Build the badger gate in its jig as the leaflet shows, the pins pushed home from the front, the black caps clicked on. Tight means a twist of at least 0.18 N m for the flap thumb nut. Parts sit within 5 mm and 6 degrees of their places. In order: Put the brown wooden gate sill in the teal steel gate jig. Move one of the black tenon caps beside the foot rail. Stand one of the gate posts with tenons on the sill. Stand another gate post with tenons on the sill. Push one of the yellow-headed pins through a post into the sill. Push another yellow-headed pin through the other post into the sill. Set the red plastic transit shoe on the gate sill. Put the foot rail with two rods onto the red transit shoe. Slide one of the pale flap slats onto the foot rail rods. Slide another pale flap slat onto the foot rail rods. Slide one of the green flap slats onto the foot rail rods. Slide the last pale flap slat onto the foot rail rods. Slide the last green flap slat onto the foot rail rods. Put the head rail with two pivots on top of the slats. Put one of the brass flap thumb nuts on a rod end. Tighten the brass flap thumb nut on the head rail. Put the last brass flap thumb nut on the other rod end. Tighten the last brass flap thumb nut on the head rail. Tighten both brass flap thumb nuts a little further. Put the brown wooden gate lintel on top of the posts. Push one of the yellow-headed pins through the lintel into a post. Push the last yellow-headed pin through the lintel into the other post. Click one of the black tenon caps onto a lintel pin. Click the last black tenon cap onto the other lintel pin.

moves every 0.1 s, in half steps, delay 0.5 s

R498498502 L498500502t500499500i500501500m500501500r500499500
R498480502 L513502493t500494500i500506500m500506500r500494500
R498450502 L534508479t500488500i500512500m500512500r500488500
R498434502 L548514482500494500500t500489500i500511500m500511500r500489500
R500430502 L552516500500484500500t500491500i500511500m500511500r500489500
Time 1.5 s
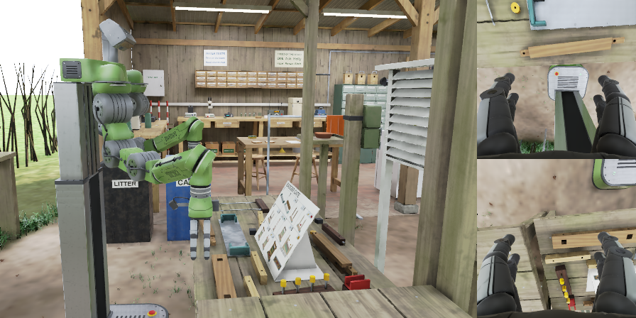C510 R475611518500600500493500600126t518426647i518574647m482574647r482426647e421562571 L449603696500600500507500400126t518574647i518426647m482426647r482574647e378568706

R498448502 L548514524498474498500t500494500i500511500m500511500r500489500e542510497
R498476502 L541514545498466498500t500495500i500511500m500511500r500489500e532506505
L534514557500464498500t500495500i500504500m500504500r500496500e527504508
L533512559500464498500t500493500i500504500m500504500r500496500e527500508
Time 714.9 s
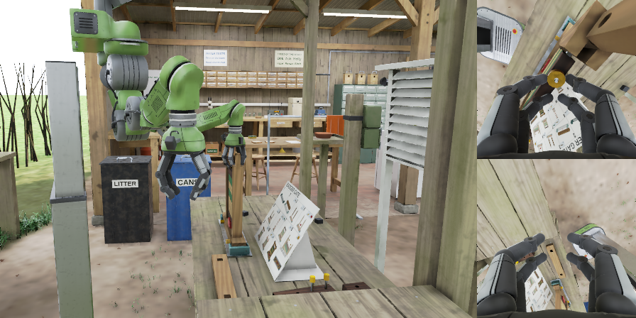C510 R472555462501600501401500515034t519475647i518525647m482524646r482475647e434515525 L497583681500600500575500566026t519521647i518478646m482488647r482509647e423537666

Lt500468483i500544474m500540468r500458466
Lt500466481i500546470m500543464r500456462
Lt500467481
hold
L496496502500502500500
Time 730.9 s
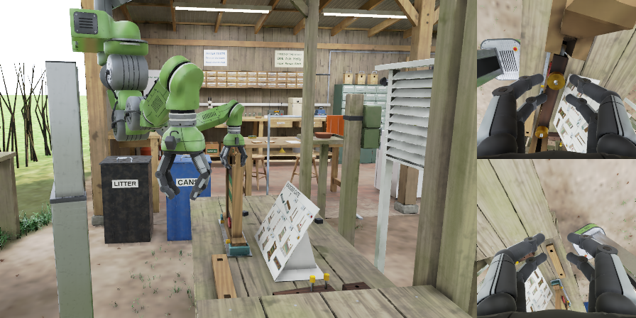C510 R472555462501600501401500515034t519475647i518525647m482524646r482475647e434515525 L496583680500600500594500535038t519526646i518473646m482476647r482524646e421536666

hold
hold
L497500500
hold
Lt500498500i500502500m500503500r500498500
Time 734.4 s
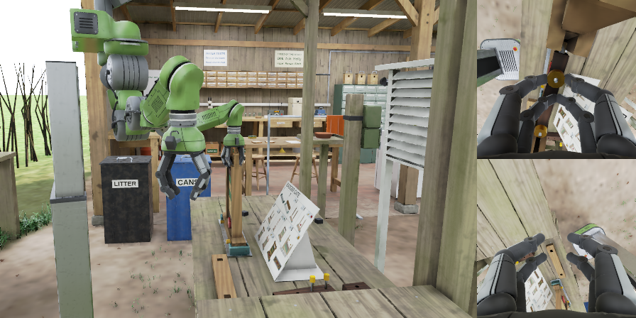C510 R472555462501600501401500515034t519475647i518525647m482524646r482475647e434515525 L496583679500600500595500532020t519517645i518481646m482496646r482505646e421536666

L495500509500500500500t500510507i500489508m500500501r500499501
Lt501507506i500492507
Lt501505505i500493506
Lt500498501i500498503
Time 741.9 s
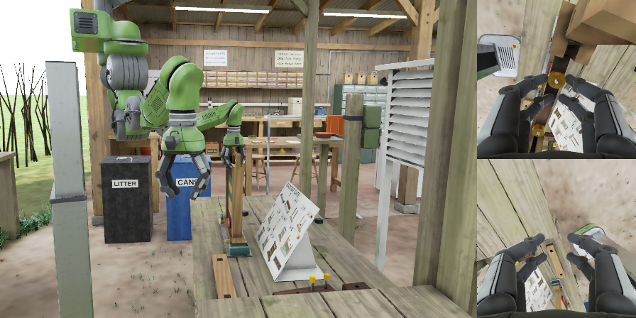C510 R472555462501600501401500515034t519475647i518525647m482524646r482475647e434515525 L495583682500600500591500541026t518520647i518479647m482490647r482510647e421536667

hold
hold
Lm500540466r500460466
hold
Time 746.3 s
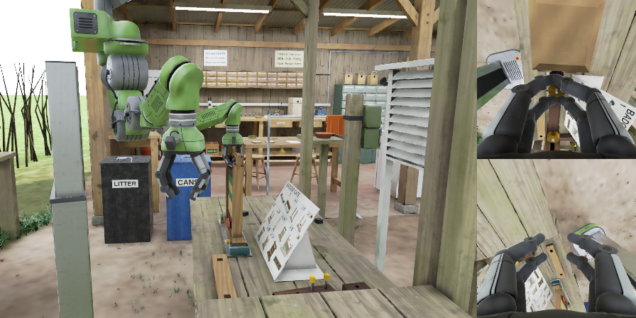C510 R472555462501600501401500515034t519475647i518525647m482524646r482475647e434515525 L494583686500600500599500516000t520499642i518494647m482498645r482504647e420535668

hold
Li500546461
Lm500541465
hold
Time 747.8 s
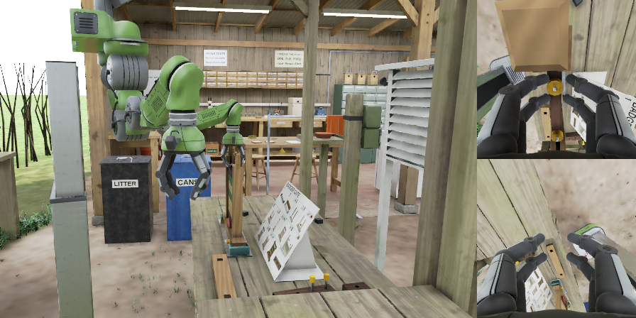C510 R472555462501600501401500515034t519475647i518525647m482524646r482475647e434515525 L495583685500600500600500508031t519524647i518478646m482479646r482522646e421535668

hold
hold
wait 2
L497500500
hold
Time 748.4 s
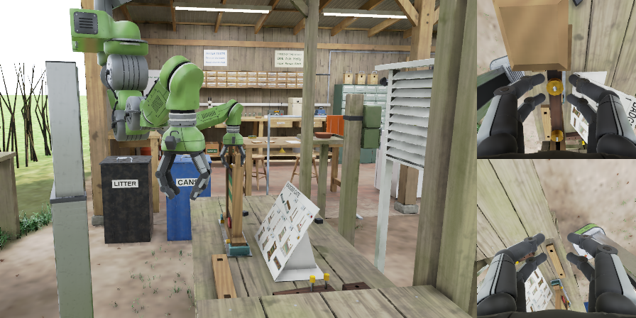C510 R472555462501600501401500515034t519475647i518525647m482524646r482475647e434515525 L495583685500600500600500508036t518526647i518474647m482474646r482526647e421535668

hold
L497498498
L496498492500498500500
L497500488501494498500
L497500485501492498500
L498500486500494500500
L497498490500496500500
hold
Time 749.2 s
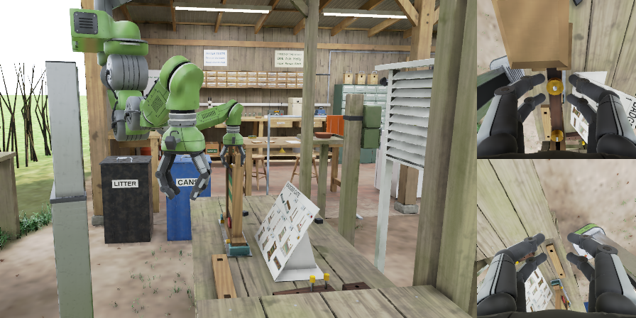C510 R472555462501600501401500515034t519475647i518525647m482524646r482475647e434515525 L495583684500600500600500508036t518526647i518474647m482474646r482526647e421535668

hold
L497500500
hold
L497498500500498500500t500498500i500502500m500502500r500499500
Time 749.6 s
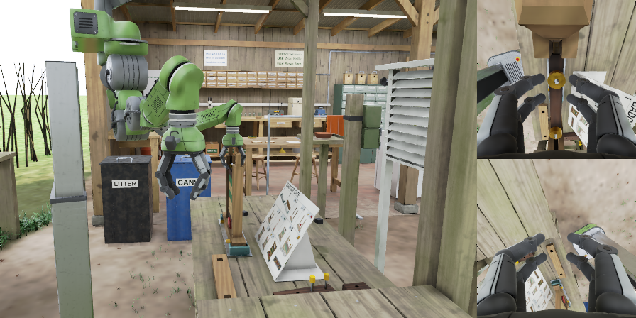C510 R472555462501600501401500515034t519475647i518525647m482524646r482475647e434515525 L495583681500600500599500512036t518526647i518474647m482474646r482526647e420536666

L500498503500490500500t500494498i500507498m500506498r500493498
L501498506498482499500t500499500i500501500m500501500r500499500
L501498506498478499500
L501498506500478500500r500502501
hold
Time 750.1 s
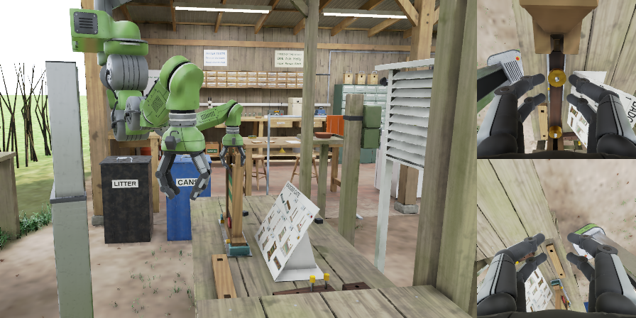C510 R472555462501600501401500515034t519475647i518525647m482524646r482475647e434515525 L495583680500600500599500513036t518526647i518474647m482474646r482526647e420536666

L496500502500496500500
hold
L497498500
Lt500496500i500503500m500502500r500497500
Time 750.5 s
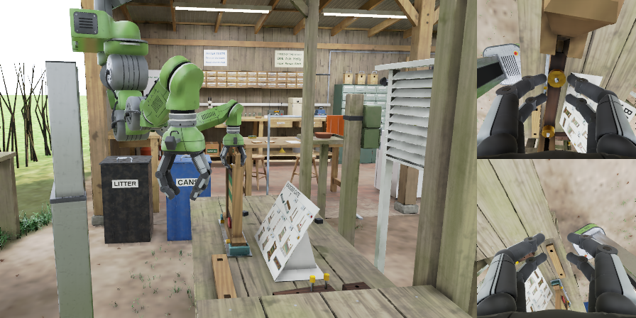C510 R472555462501600501401500515034t519475647i518525647m482524646r482475647e434515525 L495583681500600500596500527032t518524647i518476646m482476646r482524646e421536666

Lt500494500i500505500m500504500r500495500
Lt500494500i500505500m500504500r500495500
Lt500494500i500505500m500504500r500495500
Lt500499499i500500499m500504500r500495500
Lt500500499i500500499m500504500r500495500
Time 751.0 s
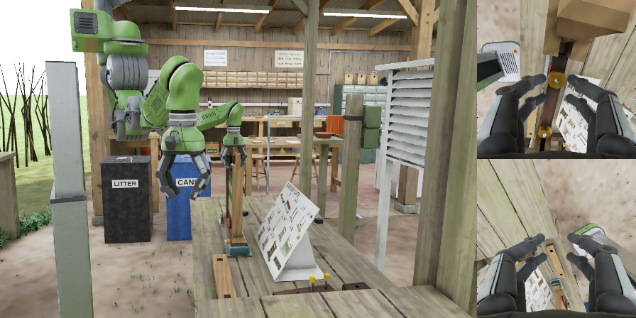C510 R472555462501600501401500515034t519475647i518525647m482524646r482475647e434515525 L495583681500600500595500530033t518524647i518476647m482476646r482524647e421536666

Lm500504500r500495500
L497498500m500504500r500495500
Li500500501m500504500r500495500
Lm500504500r500495500
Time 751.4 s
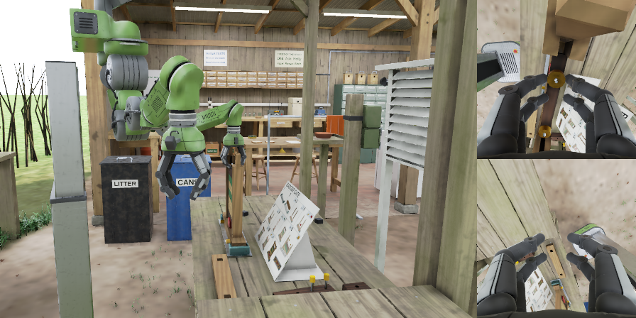C510 R472555462501600501401500515034t519475647i518525647m482524646r482475647e434515525 L495583681500600500595500530025t518519647i518479647m482479646r482519647e421536667

Lm500504500r500494500
Lm500505501r500494500
Li500500499m500505500
Lm500505500
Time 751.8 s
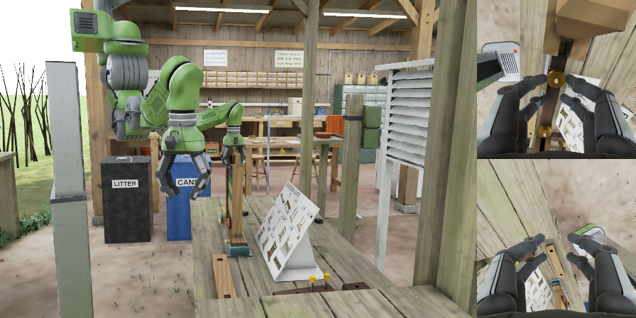C510 R472555462501600501401500515034t519475647i518525647m482524646r482475647e434515525 L495583681500600500595500530027t518520647i518478646m482484646r482513647e421536666

Lt500498500i500503499m500502499r500498499
Lt500483494i500525491m500522488r500477487
Lt500469484i500544475m500540470r500460469
Lt500461474i500553460m500548455r500453453
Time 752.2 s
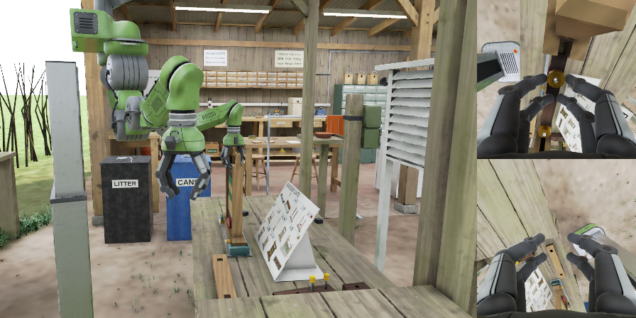C510 R472555462501600501401500515034t519475647i518525647m482524646r482475647e434515525 L495583681500600500595500530027t518520647i518477647m482489647r482507647e421536666

Li500551461m500547456r500454454
Lt500468480i500544469m500544463r500456461
Lt501467478i500546465m500547457r500454455
hold
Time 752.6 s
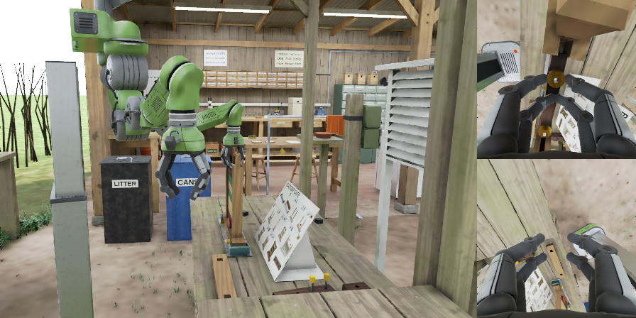C510 R472555462501600501401500515034t519475647i518525647m482524646r482475647e434515525 L495583681500600500595500530022t518518647i518480646m482493646r482503646e421536666

hold
Lt501479486i500537470m500549457r500454456
hold
Lt501512508i500493506m500500502r500502502
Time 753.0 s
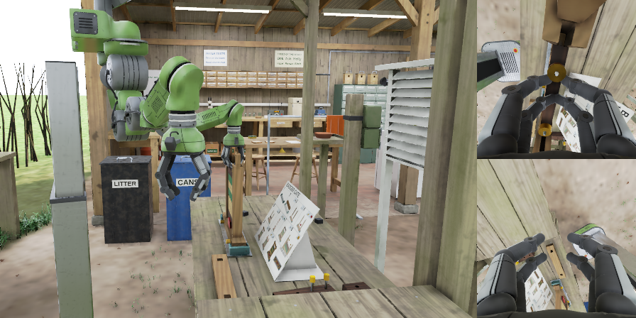C510 R472555461501600501401500516034t519475647i518525647m482524646r482475647e434515525 L496583680500600500595500530012t518513644i518485644m482494645r482502645e421536666

Lt501510508i500496505m500502502
Lt501507506i500497504
Lt501500502i500501501
Lt500496501i500503501
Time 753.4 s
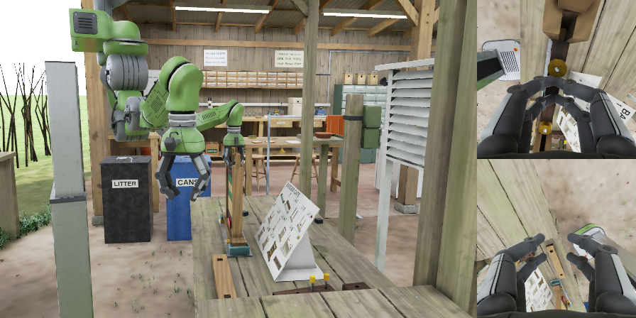C510 R472556461501600501401500516034t519475647i518525647m482524646r482475647e434515525 L496583679500600499595500530000t518502639i518495641m482494645r482502645e421536666

Lt500503500i500494501m500494499r500506499
Lt501511500i500487500m500489499r500512499
Lt501519499i500480499m500484499r500517499
Lt501520499i500479499m500484500r500515500
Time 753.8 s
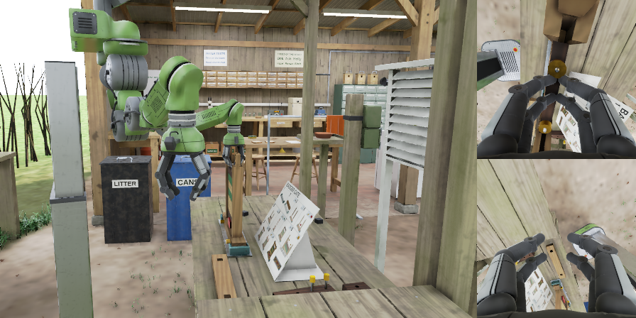C510 R472555461501600501401500515034t519475647i518525647m482524646r482475647e434515525 L496582679500600499595500530001t518510646i518492646m482493648r482506648e421536666

Lt500510499i500484498m500488500
Lt500501500i500497500m500495500
Lt500496501i500504501
Li500506501
Li500504501
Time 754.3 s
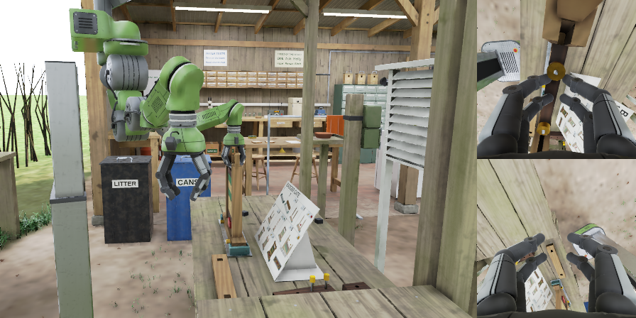C510 R472555461501600501401500515034t519475647i518525647m482524646r482475647e434515525 L496583681500600500595500531024t519520647i518480647m482484647r482516647e421536667

hold
hold
Li500501500
hold
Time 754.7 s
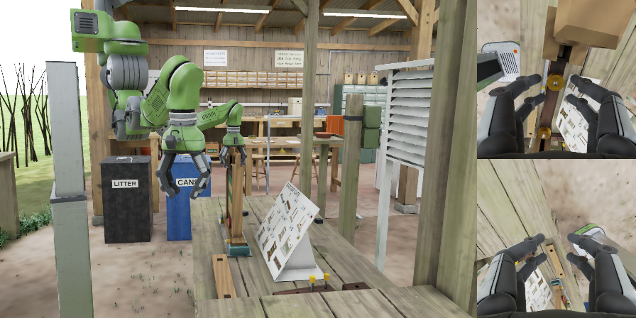C510 R472555462501600501401500515034t519475647i518525647m482524646r482475647e434515525 L495583682500600500595500530043t519528646i518469646m482474647r482526647e421536667

L495498503500498500500
L495498506500496500500
L493500512498492499500
L489500517498488499500
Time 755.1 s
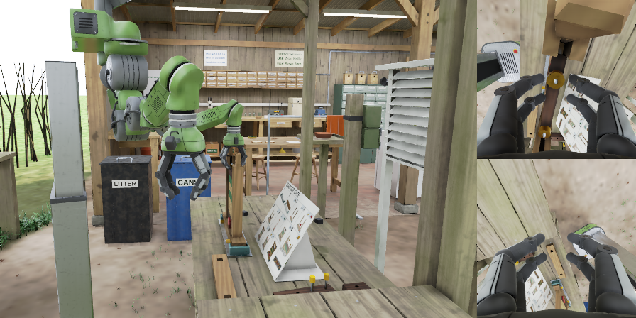C510 R472555462501600501401500515034t519475647i518525647m482524646r482475647e434515525 L495583681500600500595500530037t519526647i518473647m482474647r482526647e421536666

L489500517500490500500
L492500514500492500500
hold
hold
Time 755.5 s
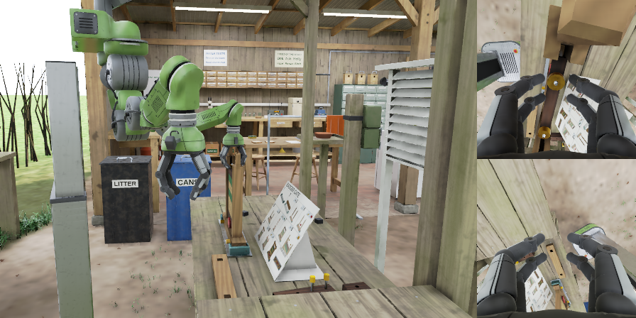C510 R472555462501600501401500515034t519475647i518525647m482524646r482475647e434515525 L495583682500600500595500532037t519526647i518474647m482474647r482526647e421536667

hold
Lt500485500i500514500m500513500r500487500
Lt500480499
Li500514499m500514499r500486499
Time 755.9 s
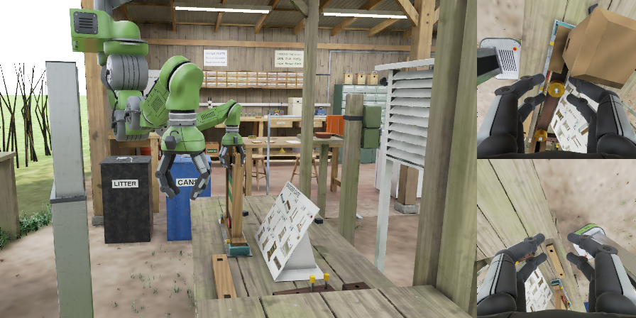C510 R472555462501600501401500515034t519475647i518525647m482524646r482475647e434515525 L494583685500600500592500539037t519526647i518474647m482474647r482526647e420537668

Lt500487497i500511498m500515498r500489498
Lt499482494m500517497
Lt499477490i500507498
Lt499474487i500509498r500498500
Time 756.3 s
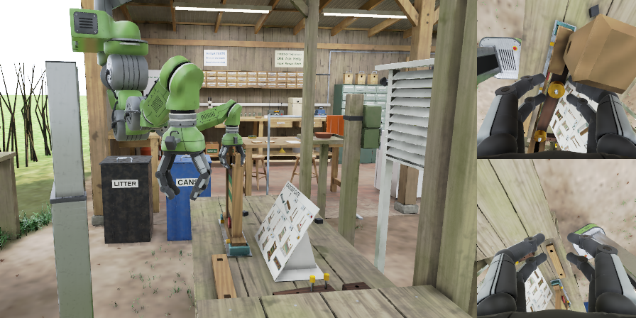C510 R472555462501600501401500515034t519475647i518525647m482524646r482475647e434515525 L494583685500600500592500539030t519523647i518476647m482476647r482523647e420537668

Lt499484491i500505499r500496500
Lt499497497i500505498r500494499
Lt500503500i500505498r500491498
Lt500504501r500490496
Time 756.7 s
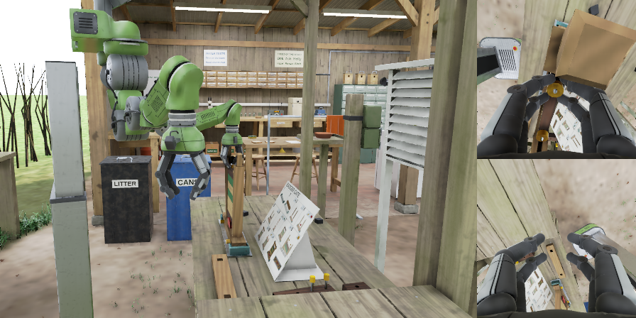C510 R472555462501600501401500515034t519475647i518525647m482524646r482475647e434515525 L494583685500600499592500538005t519511648i518491646m482480650r482508646e420537668

Lt499505502r500488495
Lt499507502r500486493
L499498502t498507502i500503499r500485491
L499496502t498505501
